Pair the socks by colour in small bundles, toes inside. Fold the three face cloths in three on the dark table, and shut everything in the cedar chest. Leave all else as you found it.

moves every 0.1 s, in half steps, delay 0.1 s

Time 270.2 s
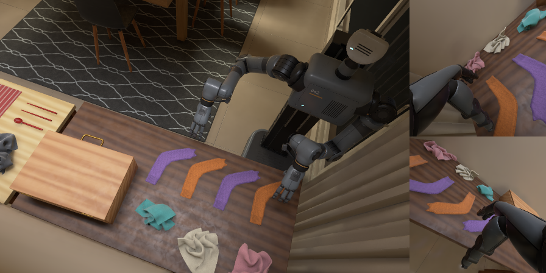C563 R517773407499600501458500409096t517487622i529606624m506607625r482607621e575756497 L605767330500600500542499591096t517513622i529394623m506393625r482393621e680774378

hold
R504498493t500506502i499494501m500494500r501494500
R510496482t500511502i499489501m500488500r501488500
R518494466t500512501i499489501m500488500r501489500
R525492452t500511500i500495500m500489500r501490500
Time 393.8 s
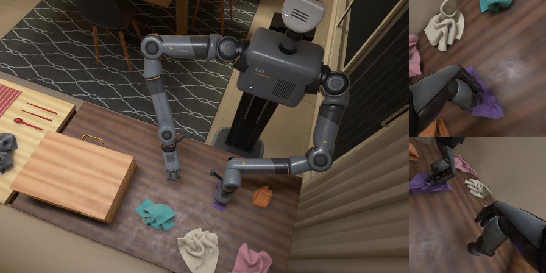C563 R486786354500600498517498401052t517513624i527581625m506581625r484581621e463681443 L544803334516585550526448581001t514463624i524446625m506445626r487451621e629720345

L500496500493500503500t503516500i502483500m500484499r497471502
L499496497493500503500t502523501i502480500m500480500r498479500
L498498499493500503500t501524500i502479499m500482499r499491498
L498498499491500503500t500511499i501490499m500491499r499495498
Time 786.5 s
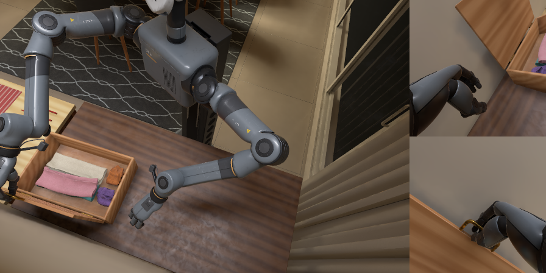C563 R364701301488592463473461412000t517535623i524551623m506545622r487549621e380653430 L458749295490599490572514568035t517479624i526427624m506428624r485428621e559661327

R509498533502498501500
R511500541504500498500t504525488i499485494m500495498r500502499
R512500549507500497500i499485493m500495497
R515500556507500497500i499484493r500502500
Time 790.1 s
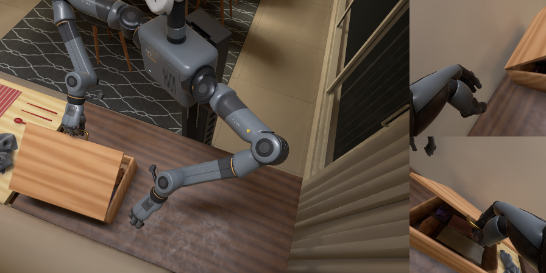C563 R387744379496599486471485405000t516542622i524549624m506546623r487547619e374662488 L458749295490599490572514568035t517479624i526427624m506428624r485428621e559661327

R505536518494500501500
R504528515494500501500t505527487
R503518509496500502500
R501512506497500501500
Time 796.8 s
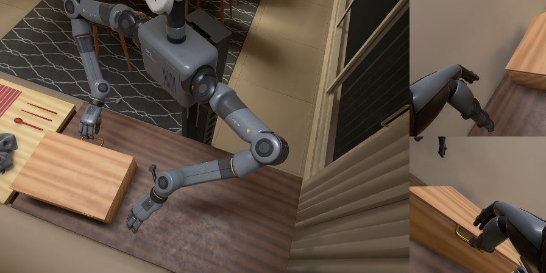C563 R389767389487590459472457414037t517520624i526574625m506574625r485574621e378684499 L458749295490599490572514568096t517513622i529398625m506393625r482393621e559660327

R480454494515504496500t500482500i502517500m500517500r499514501e496454502
R478454493516504494500t500482500i502517500m500517500r499517500e496454499
R478454493516504494500t501485500i502517500m500517500r498519500
R477454492515504496500t500483498i501515499m500517500r499516499
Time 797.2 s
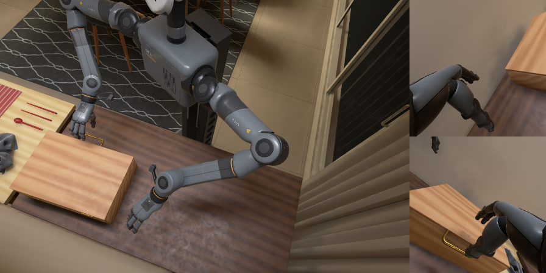C563 R384757388490595471468469410082t517498624i528597625m506596625r483594622e377674498 L458749295490599490572514568096t517513622i529398625m506393625r482393621e559661327

R475456488515504496500i501509498
R475462488513504495500r499507500
R476468489513502495500
R484476492509502497500r500503500
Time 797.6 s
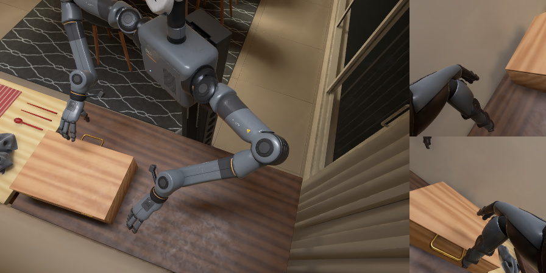C563 R379749386493598481466480408096t517487622i529606623m506607625r482606621e377666496 L458749295490599490572514568096t517513622i529398625m506393625r482393621e559661327

R490484493506502499500
R494492498
hold
hold
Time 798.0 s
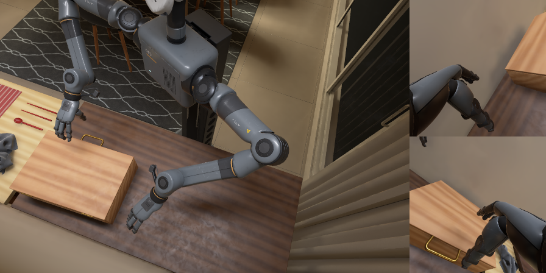C563 R378747385494598484465482408096t517487622i529606623m506607625r482607621e376664495 L458749295490599490572514568096t517513622i529398625m506393625r482393621e559661327

hold
hold
hold
hold
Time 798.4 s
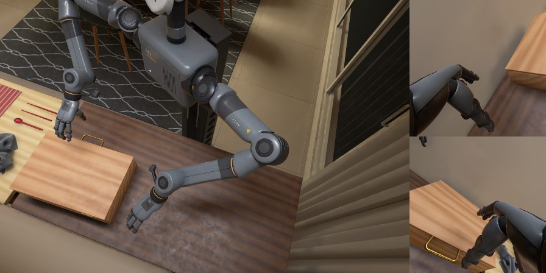C563 R378747385493598483465482408096t517487622i529606623m506607625r482607621e376664495 L458749295490599490572514568096t517513622i529398625m506393625r482393621e559661327

hold
hold
hold
hold
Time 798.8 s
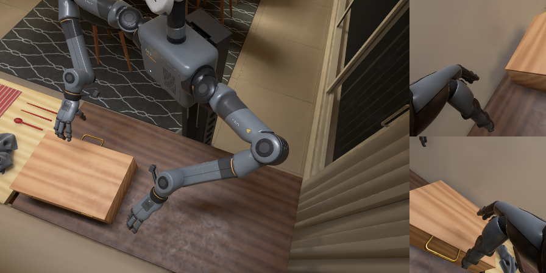C563 R378747385493598483465482408096t517487622i529606623m506607625r482607621e376664495 L458749295490599490572514568096t517513622i529398625m506393625r482393621e559661327

done
